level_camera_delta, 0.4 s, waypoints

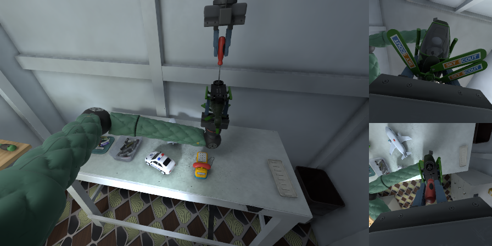R 117 131 517, 6 100 -3, 99 -7 -11, 22. L 124 294 487, 0 -100 0, -99 0 15, 57. Base. Head 9 39. Camera 689, 0 64 77, 100 0 0

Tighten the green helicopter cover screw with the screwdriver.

R504503497507608497478 L500496500501500500490 B500500499 E502497
